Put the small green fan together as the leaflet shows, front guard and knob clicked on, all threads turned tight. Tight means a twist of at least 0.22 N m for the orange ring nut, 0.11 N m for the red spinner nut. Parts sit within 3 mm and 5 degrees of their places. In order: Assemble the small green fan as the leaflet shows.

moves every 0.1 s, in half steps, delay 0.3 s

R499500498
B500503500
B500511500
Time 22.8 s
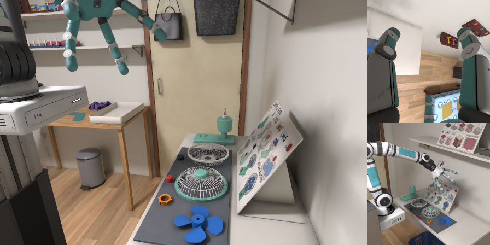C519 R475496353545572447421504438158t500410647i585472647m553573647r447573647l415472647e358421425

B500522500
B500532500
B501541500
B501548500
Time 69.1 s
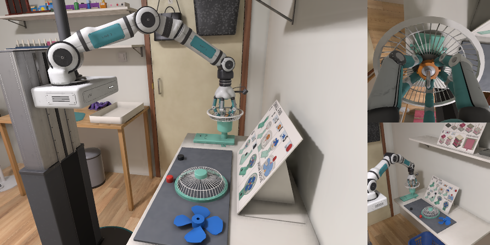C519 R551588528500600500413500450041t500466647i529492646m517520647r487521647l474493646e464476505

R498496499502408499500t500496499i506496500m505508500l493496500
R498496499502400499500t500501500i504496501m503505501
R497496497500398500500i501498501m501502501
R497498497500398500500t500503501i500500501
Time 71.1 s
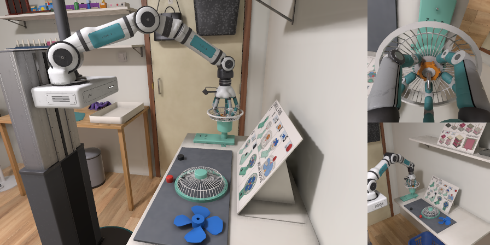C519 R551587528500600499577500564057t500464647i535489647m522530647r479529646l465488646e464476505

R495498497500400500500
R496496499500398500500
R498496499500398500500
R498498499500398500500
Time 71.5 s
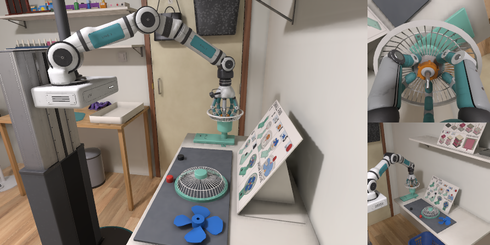C519 R551587528500600500510500599057t500464647i535489647m522530647r479529646l465488646e464476505

R498498499500398500500
R498498499500398500500t500502500i498500500m499499500
R498498499500398500500t500505500i495501500m497496500r502497501l504501501
R497498497500400500500t500505500
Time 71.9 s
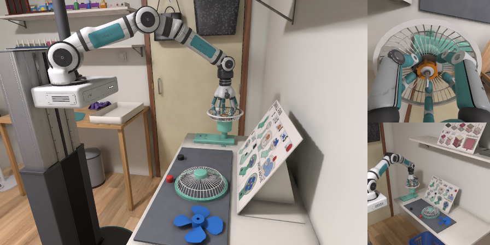C519 R551587528500600500438500578057t500464647i535489647m522530647r479529646l465488646e464476505

R497498497500426500500t500501500i495502500m497496500r503496500
R498498499502466499500t500499500i495502500m497496500r504495500l505502500
Rt500498500i495502500m497496500r504495500l506502500
Ri499500500m497496500r503495500l506502500
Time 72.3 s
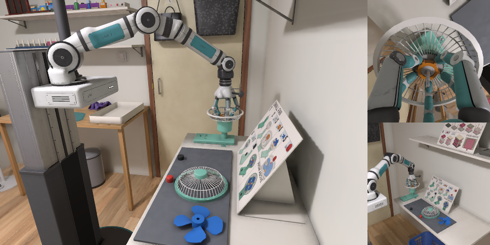C519 R551588528500600500401500512051t500467647i532490647m520527647r480528647l467489647e464477505

Rm497495499r501499499l503501499
Rt500504499i493502498m497496498r504495498l505502498
Rt500510497i485505494m492490494r508489494l512505494
Rt500515494i476507489m487483489r513482489l520507489
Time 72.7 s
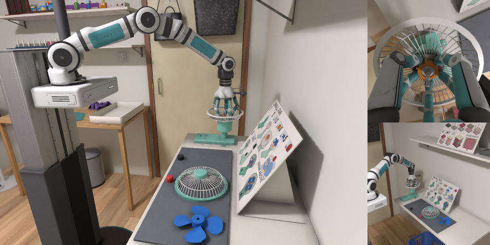C519 R551588528500600501400500497045t500466647i531491648m517523647r483523648l472490648e464477504

Rt500516493i473508486m485480487r515479486l524509487
R498496499500526500500t500514493l522509488
R498496499500568500500i475510486
R498496499499594498500i482514489m486480487r515479486
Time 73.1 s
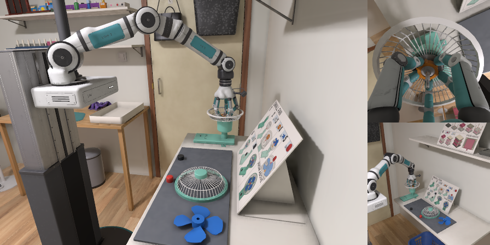C519 R551588528500600500400500498040t500471645i528490647m516522646r484522647l475490646e464477504

R497496497499602498500r514478486l521509488
R497496497500602500500t500513494i483515489r514479487
R497496497500602500500
R495496495500602500500i483516489r513478487
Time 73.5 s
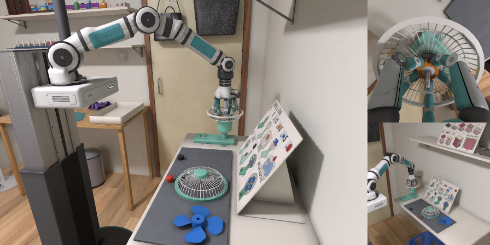C519 R551588529500600500412500548040t500471645i524488646m516522646r485523646l475491646e464476505

R495494495500602500500
R495494495500602500500i484517489l521510488
R495496495500602500500
R493494496501602502500
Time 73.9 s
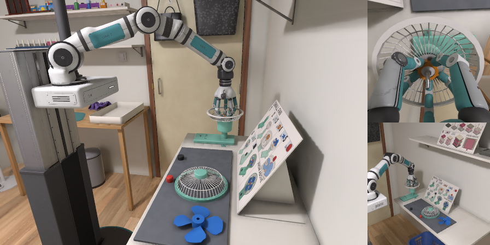C519 R551588529501600500471500596040t500472645i524489646m515523646r484523647l475491646e464476505

R493494496501602502500i485517490m488479487r514478486
R493494496499602502500
R491494496499602502500
R491494496500602500500t500511495m489477487r515477486l520511488
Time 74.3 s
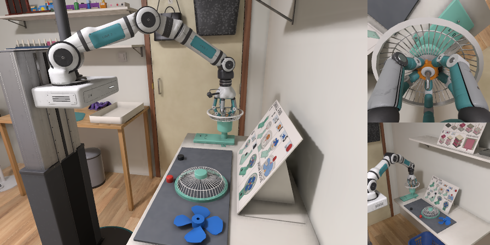C519 R552588529501600501546499589040t500472645i524491646m515524646r483523647l475491646e464476505

R491494496500602500500
R491494498501602502500
R494494500501602502500t500509496i484516490r519482486l520507489
R493494498501602502500
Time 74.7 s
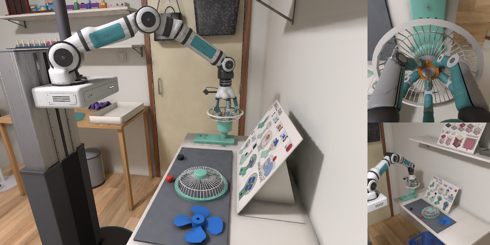C519 R552588528501600500595499531040t500474644i524492646m516525647r482521646l475493646e464476505

R493494498501602502500t499508496i484516489r519483486
R496494499501602502500i484517489m486475486r519483486l519506490
R496494499500602500500t499508496l518506490
R496494499500602500500t499508496r519484487
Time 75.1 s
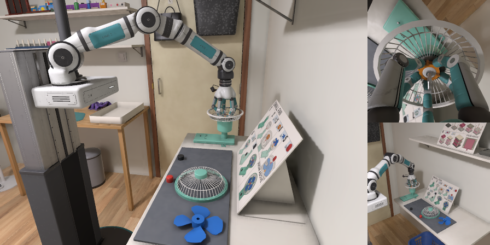C519 R551588528500600500589500455039t500475645i525492646m517525647r483519646l476494645e464476505

R496494499501602502500t499508496r519485487l518506490
R495494497501602502500t499508496i483517488r520485487
R495494497500602500500t499508496l517505490
R495492497500602500500t499508496l517505491
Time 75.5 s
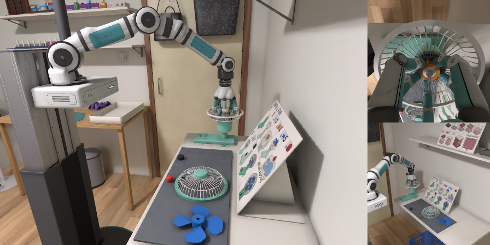C519 R551588529500600500533500405039t500474645i525492646m518525647r483519646l477494645e464477505

R495492497500602500500t499506497i484510492m488481490r515489491l513504494
R495494497500602500500t500502499i495505497m496493497r505497497l504502498
R495492497502602499500t500501500i500501500m500501500r500501500l500501500
R495492497502572501500t500500499i501501500m500501500r499501500l499500500
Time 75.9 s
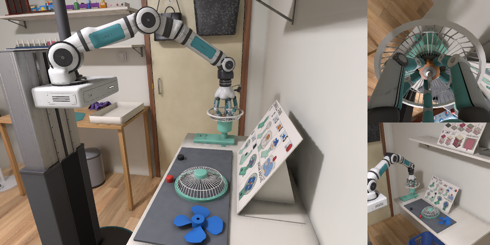C519 R551588529500600500457500410038t500474645i526491646m518525647r484518645l477493645e464477505

R495494495501528502500t500500499m500501500
R495496495t500500499i500502499r500501499l499500499
R495496497500496500500t500498500i503502499m501502500r499503500l498500499
R495496497500466500500t500493500i508501499m503504499r496509500l491498499
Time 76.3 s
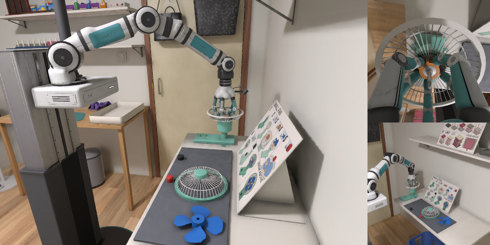C519 R551588529500600501413500450042t500472645i528488647m519526647r482519646l475492646e464476504

R495496495500424500500t500491501i509501499r495510500l489497500
R497498497500400500500t500494502i506500500m501502500r497508501l489497501
R498498499500396500500t500498501i502499500r499504501l496498501
R498498499500396500500i499499501
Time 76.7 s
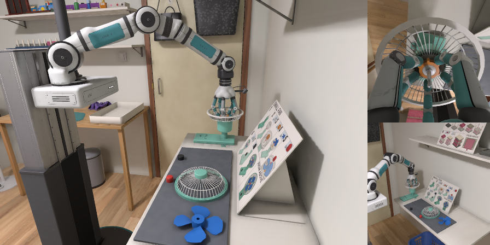C519 R551587529500600500424500435050t500467645i532489646m521528647r480524646l471491645e464476504

R498498499500396500500t500501500
R498498499500396500500l501500500
R498498499500396500500
R498496499500396500500
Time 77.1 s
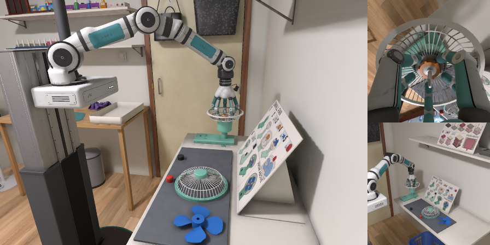C519 R551587528500600500492500400058t500463646i535488647m521530647r478530646l464488646e464476504

R498496499500396500500
R497496497500396500500
R497498497500396500500
R498498499500396500500
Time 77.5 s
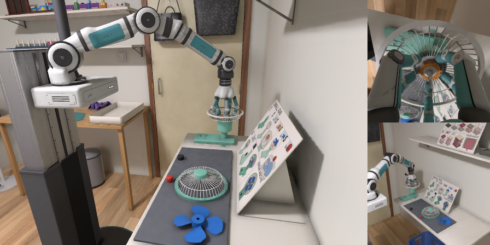C519 R551587529500600500566500425057t500464646i535488647m521530647r478530647l465489646e464477505

R498498499500396500500
R498496499500396500500
R497498497500396500500t500502500i496502499m498497499r502498500l502501500
R497498497500396500500t500504500i495502499m497495499r503496500l504501500
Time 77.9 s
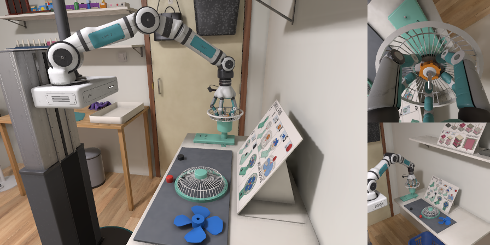C519 R551587529500600499600500494057t500464646i535488647m521530647r478530647l465489646e464477505

R498500499500408500500t500504500i495502500m497496500
R498498499500448500500t500504500i496501500m497497500r503496500l504501500
Rt500504500i496501500m498497500r500500499l504501500
Rt500504500i495502500m497496500r500500499
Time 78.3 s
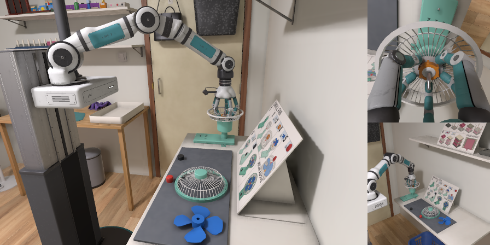C519 R551587528500600500575500566051t500467646i531490646m519527646r480528647l467489646e464476505

R496498499500514500500t500504500l499500500
R496498499500548500500t500504500i496502500m497496500
R496498499500576500500t500504500i495502500m501500500r500501500
R497496497502588499500t500504500i495501500m500501500
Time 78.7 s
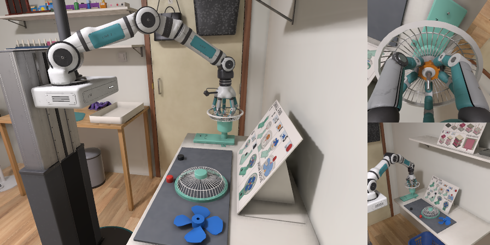C519 R551588528500600499566500575045t500471646i527491647m517523647r480527646l469490646e464477505

R499498496502592499500t500499500i495501500r499500500
R499498496500592500500t500501500i497501499m496498499r501498500l502501500
R499498496500592500500t500507497i488504494m489489494r507490496l511504496
R498498494500592500500t500514493i480506488m485483489r512482491l519506491
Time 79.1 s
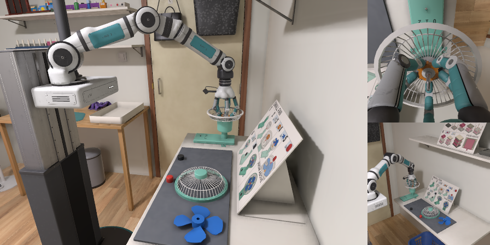C519 R551588529500600500596500528044t500475647i523493647m518522647r480529646l468490646e464476505

R496498495500580500500t500516491i476507485m483480486r514479489l521507489
R496496493500546500500m484482487l517505491
Ri477508486r513481490l516505492
hold
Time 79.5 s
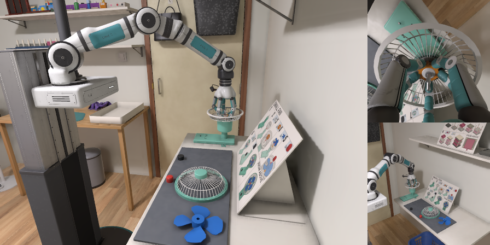C519 R551588529500600500592500460039t500477646i521493646m517519646r481527646l474492644e464477505

hold
R494496493500516500500
R494496493500532500500
R494494493498536501500m483484488r512480490l516504493
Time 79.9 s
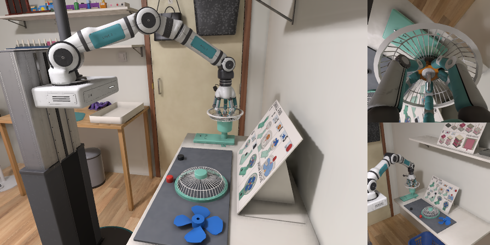C519 R551588529500600500586500449039t500477645i521493646m518519646r481527646l474492644e464477505

R493494491498536501500
R493496491500538500500
R493494491500538500500i478509486l516503492
R493494491500538500500
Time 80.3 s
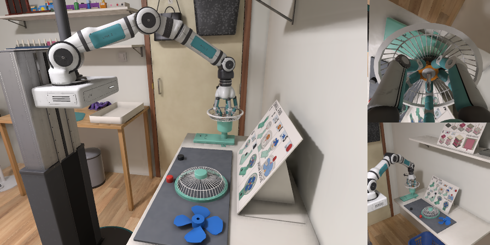C519 R552588529500600500573500431039t500477645i521493646m518519646r482528646l474492644e464477505

R493496491501538502500
R493494491501536502500
R493494491498536501500
R492494492498538501500
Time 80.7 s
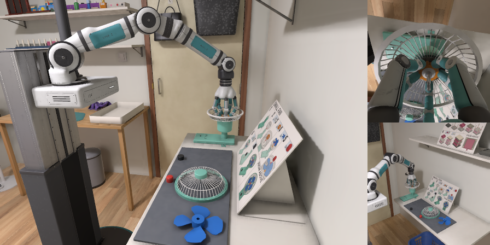C519 R552588529500600500550500413039t500477645i522493646m518519646r482527646l475491644e464477505

R492494492500538500500
R492494492500538500500
R492494492500538500500
R492494492498538501500i478511486m481486488l516504493
